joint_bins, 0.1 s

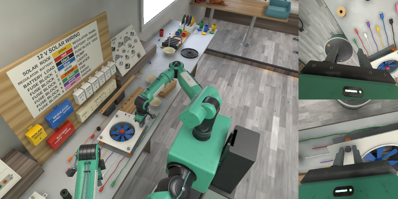R joints 94 43 -98 125 89 -84 -98, 448 -146 91, 0 0 -100, -1 100 0, 25. L joints 121 72 -99 128 110 -101 -74, 409 334 253, 0 1 -100, 76 -65 -1, 56. Torso joints 581. Base. Camera 17 586 1160, 33 -63 -70, -88 -47 1

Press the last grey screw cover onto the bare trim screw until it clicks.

128 128 128 128 128 128 128 58 128 128 128 128 128 128 128 131 128 128 128 128
